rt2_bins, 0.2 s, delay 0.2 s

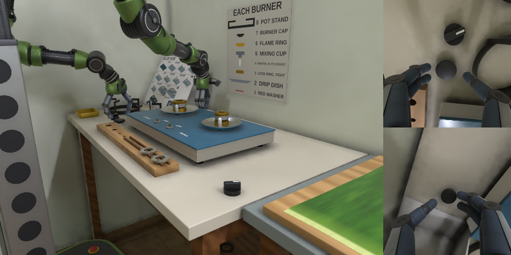R 665 -75 861, 0 0 -100, -93 -37 0, 38, tips 0 -28 146, 12 27 147, -12 26 147. L 336 118 861, 0 0 -100, 99 -14 0, 61, tips 0 39 145, 12 -39 147, -12 -38 147. Base. Camera -264 -991 1131, 65 71 -27, 73 -69 -3

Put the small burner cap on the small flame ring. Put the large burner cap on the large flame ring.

0 127 127 118 128 128 128 179 128 128 128 128 128 128 128 128 128 127 126 118 128 128 128 152 128 124 128 128 132 128 128 132 128 128 128 128
